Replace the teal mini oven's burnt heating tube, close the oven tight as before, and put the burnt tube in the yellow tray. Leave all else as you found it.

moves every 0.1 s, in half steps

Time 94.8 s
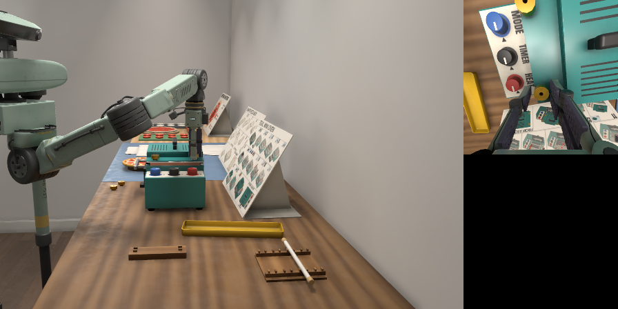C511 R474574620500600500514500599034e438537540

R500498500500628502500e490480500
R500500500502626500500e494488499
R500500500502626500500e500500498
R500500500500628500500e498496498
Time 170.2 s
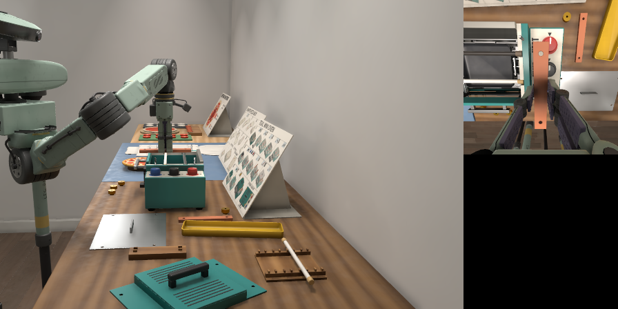C511 R450567604501600500514500401023e426534521

R444528404
R446538405
R449552409498498502500e427538414
R454566418e420532422
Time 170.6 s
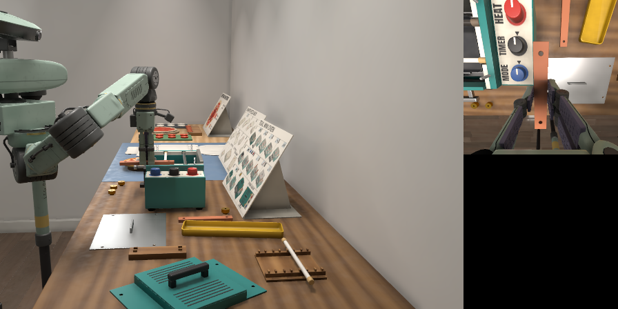C511 R439574585501600500514500401023e413541503

R461584435e429536435
R470598450e431526446
R481608469e449526462
R491606481
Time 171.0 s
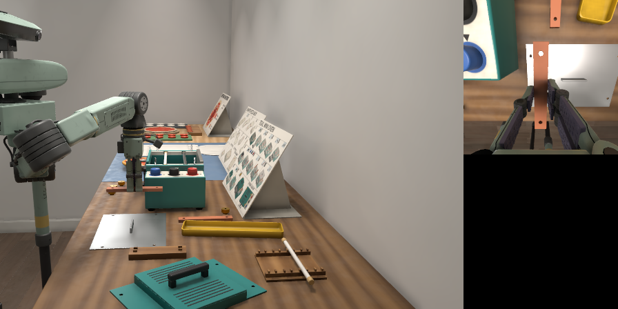C511 R433593575500600500515500401023e400547492

R495598493
R497582496
R500554500
R500534500
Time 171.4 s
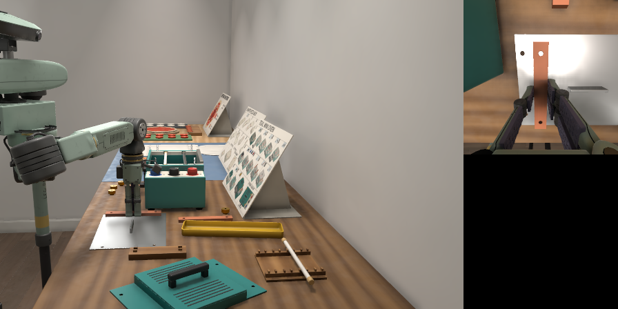C511 R432611573500600500515500401023e399554489

R500516500
hold
hold
R500500500
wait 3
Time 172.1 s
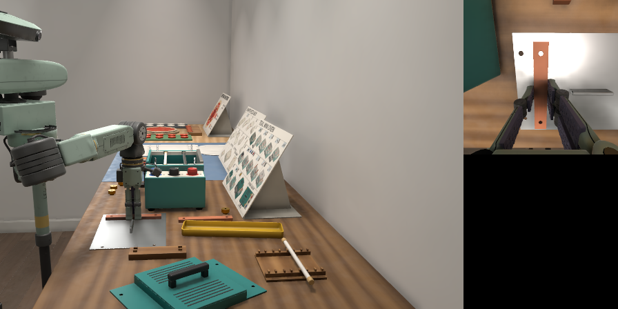C511 R432612573500600500515500401023e400555489

R500500500500500500515
hold
hold
hold
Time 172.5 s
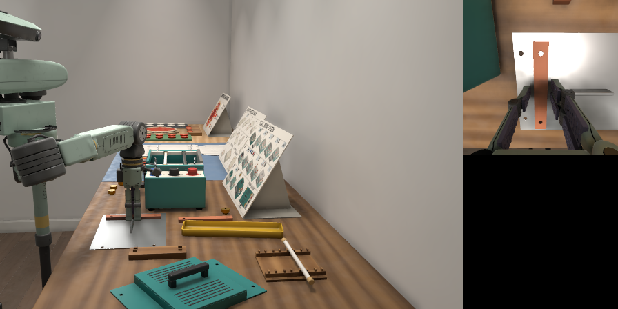C511 R432612573500600500515500401038e400555489

hold
hold
R500480500500498500500
R500456500500494500486
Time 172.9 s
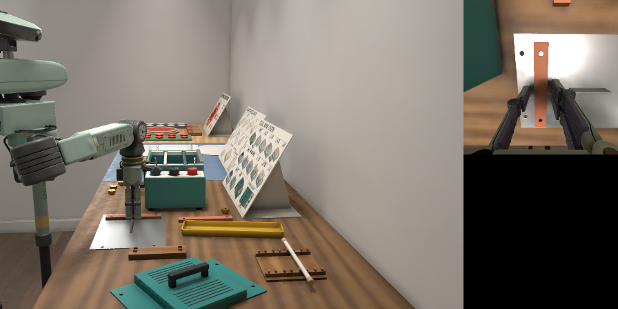C511 R432610573500600500516500401038e399555489

R498426502500480500500
R497408509500462500500
R498394523500444500500
R500392538500434502500
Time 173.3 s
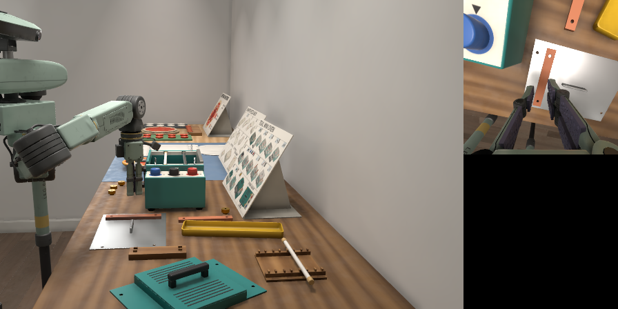C511 R432591576501600500543500410024e401549492

R504404562498430502500
R511418583498428500500e596472578
R520438598500426500500e602480593
R527452605500424502500
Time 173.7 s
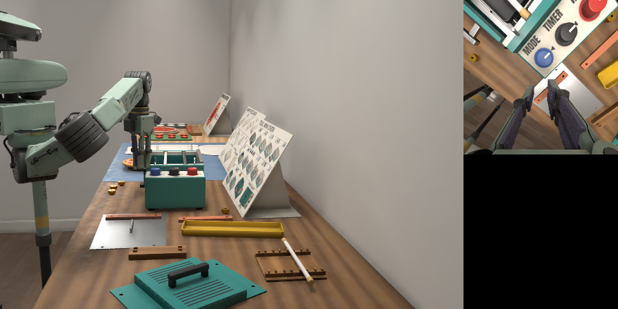C511 R434575593500600500582500443024e418543506

R534466610500426500500
R536474612500428500500
R541482613500430500500e556474606
R545488614502434500500e544474606
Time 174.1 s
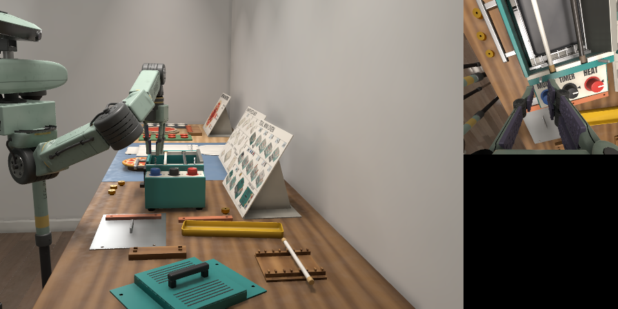C511 R442570616499600499599501490024e434540528

R549494614502446498500
R550500609502460498500
R556506606502476498500
R559510604
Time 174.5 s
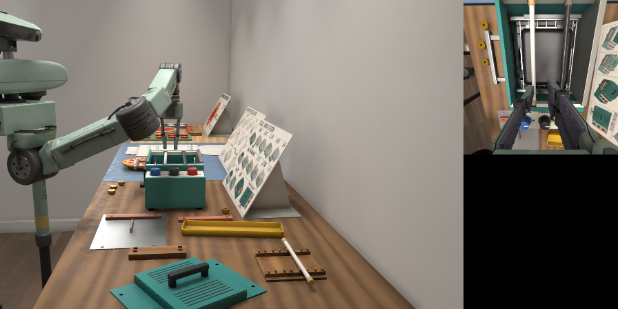C511 R453570638499600499599501514024e442538551

R559518588
R553526566
R536538537
R519550515
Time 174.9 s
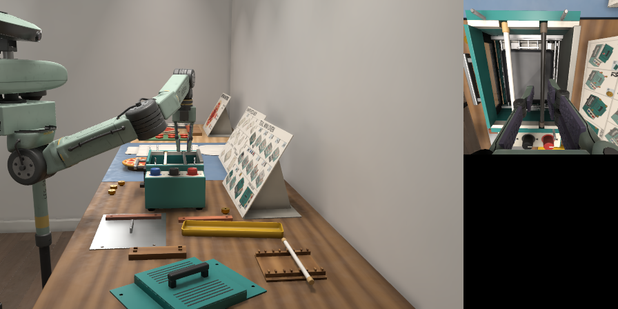C511 R462576650499600500599501514024e444540565

R506552501
R504544499
R502526500
hold
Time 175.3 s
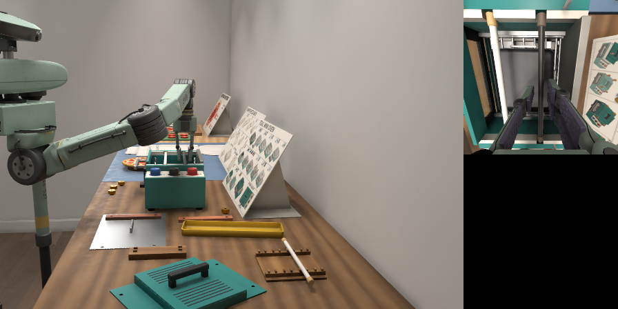C511 R462583650500600500599500514024e446544563

hold
hold
R498498500
R498498500500500500484
hold
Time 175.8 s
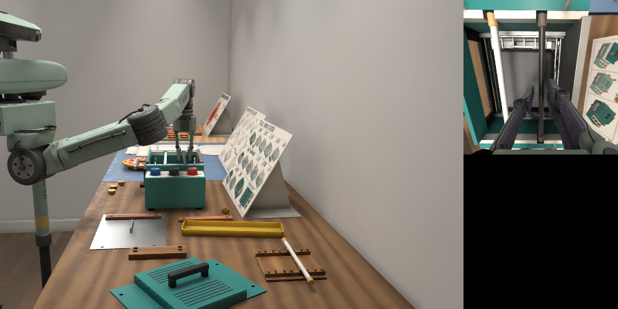C511 R462583650500600500599500514023e446544563

hold
hold
hold
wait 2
R500500500500500500497
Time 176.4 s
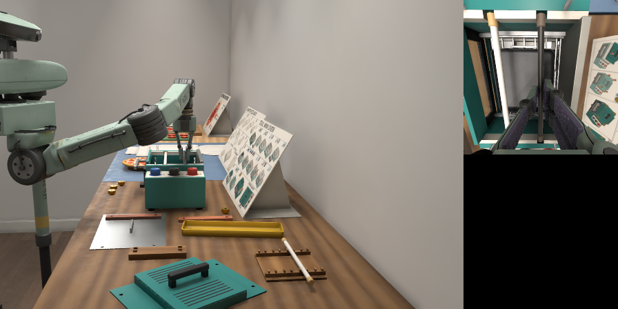C511 R462583650500600500599500514009e446544563

hold
hold
hold
hold
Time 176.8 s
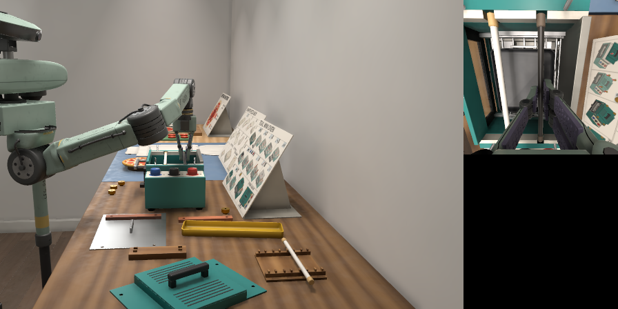C511 R462583650500600500599500514009e446544563

R500484500
R500468500
R500456500
R500458500
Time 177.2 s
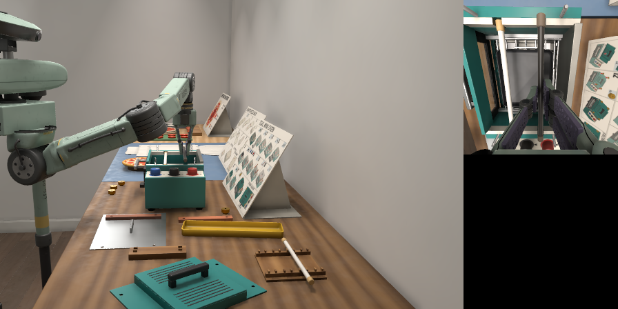C511 R462577650500600500599500514009e445541564

R502462498500502500500
R504466489500506500500
R517476465500514500500
R531484438500524500500
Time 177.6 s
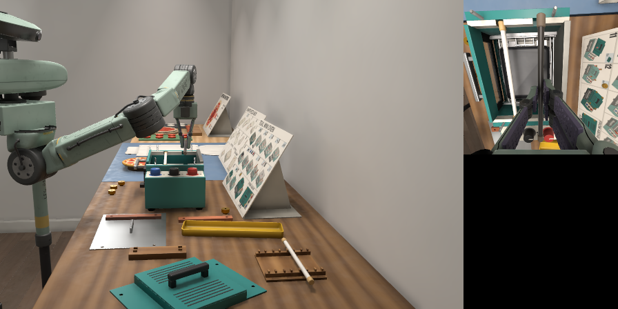C511 R464571645500600500600500508009e443538563

R541494414500536500500
R545498402500542500500
R546502397498546500500
R550504395498548500500e484506426
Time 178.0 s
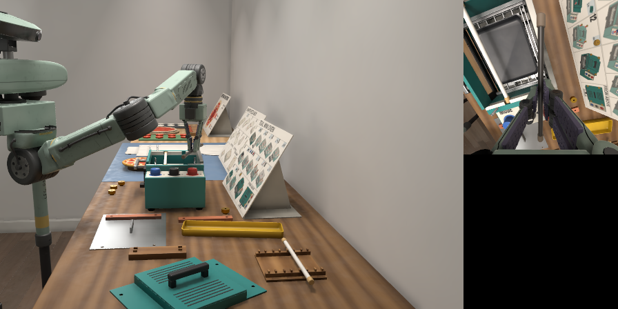C511 R473570625500600500597500478009e441538548

R550506397500550500500
R548510397500552500500
R548512397500554500500
R547512399498554500500
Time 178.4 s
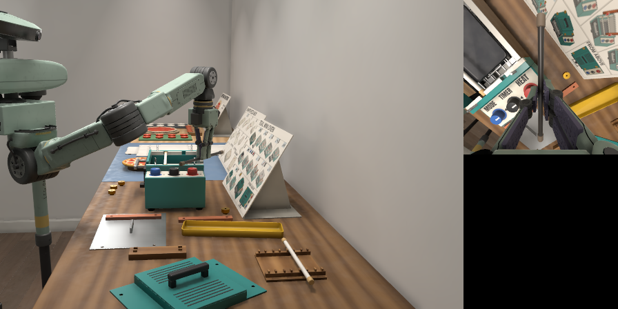C511 R483572604500600501583500444009e436539534

R548514397498554500500
R547518399500554500500
R548520397500554500500
R547522401500552500500
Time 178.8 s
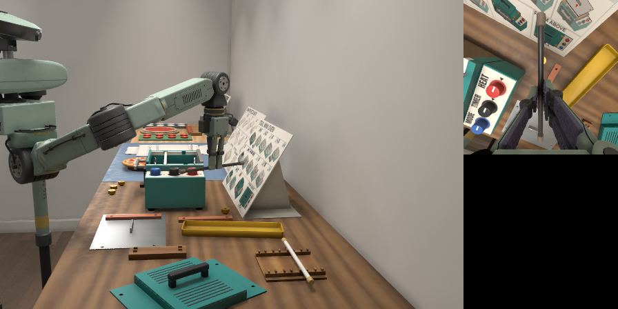C511 R493576583500600500556500417009e431540523

R548526399498552500500
R547530399500550500500
R547534399500550498500
R544540408500546498500
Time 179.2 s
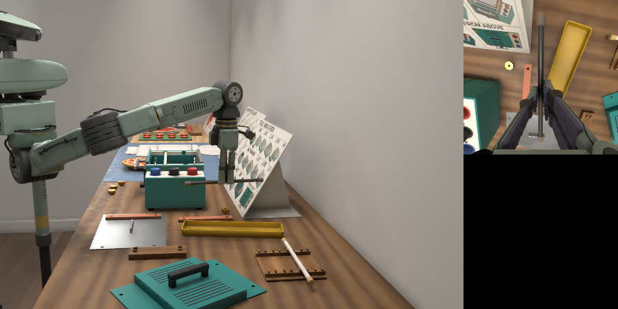C511 R502582563500600501523501403009e428543517

R540552419498542500500
R532560434498536500500
R520556460500524498500
R507550481500514498500
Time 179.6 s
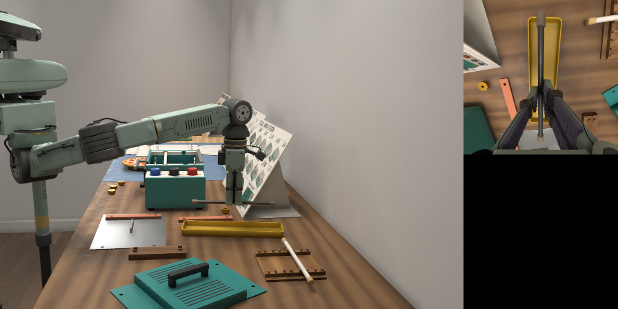C511 R508594551500600501501501400009e428548513

R502530498
hold
hold
hold
hold
